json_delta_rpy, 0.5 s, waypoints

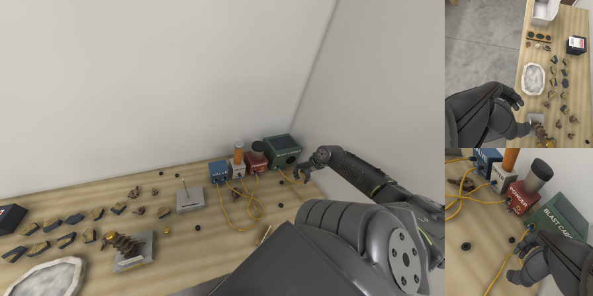R 233 -609 969, -33 10 -94, 92 -18 -34, 29, tips 13 19 104, 20 60 105, 5 60 105, -8 33 55, -18 33 49. L 369 361 1233, 53 -62 -57, 11 -62 78, 30, tips 12 -18 104, 20 -60 105, 5 -61 105, -8 -34 55, -18 -33 50. Base. Head -36 43. Camera 117 -50 1576, 59 -43 -68, -59 -80 0

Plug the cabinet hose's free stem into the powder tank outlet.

{"right": {"position": {"x": -47.0, "y": 7.6, "z": -9.7}, "rotation": {"roll": 2.8, "pitch": -3.4, "yaw": 35.8}, "thumb": {"thumb_x": -0.1, "thumb_y": 0.1, "thumb_z": 0.0}, "middle": {"middle_x": 0.5, "middle_y": 0.0, "middle_z": -0.2}, "little": {"little_x": 0.2, "little_y": 0.0, "little_z": 0.1}}, "left": {"position": {"x": 0.0, "y": -0.1, "z": 0.1}, "thumb": {"thumb_x": -0.2, "thumb_y": 0.5, "thumb_z": 0.1}, "middle": {"middle_x": 0.0, "middle_y": 0.1, "middle_z": 0.0}, "ring": {"ring_x": 0.0, "ring_y": 0.0, "ring_z": 0.1}, "little": {"little_x": 0.3, "little_y": 0.0, "little_z": -0.6}}}
